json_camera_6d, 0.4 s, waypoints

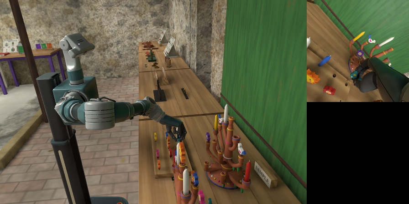R 118 179 1076, 23 95 19, 97 -23 -4, 6, tips 16 38 123, 24 59 125, 6 58 125, -10 42 56, -22 42 51. Base. Camera 759, -6 -91 -40
{"arm": {"position": [0.118, 0.179, 1.076], "rotation": [-0.008, -0.189, 0.982, 0.972, -0.231, -0.037], "gripper": 0.006, "thumb": [0.016, 0.038, 0.123], "index": [0.024, 0.059, 0.125], "middle": [0.006, 0.058, 0.125], "ring": [-0.010, 0.042, 0.056], "little": [-0.022, 0.042, 0.051]}, "base": [0.000, 0.000, 0.000]}

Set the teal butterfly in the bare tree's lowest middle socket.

{"arm": {"position": [0.208, 0.207, 1.001], "rotation": [0.001, -0.184, 0.983, 0.973, -0.227, -0.044], "gripper": 0.000, "thumb": [0.017, 0.049, 0.119], "index": [0.023, 0.053, 0.123], "middle": [0.006, 0.053, 0.122], "ring": [-0.010, 0.042, 0.056], "little": [-0.021, 0.042, 0.051]}, "base": [0.000, 0.000, 0.000]}
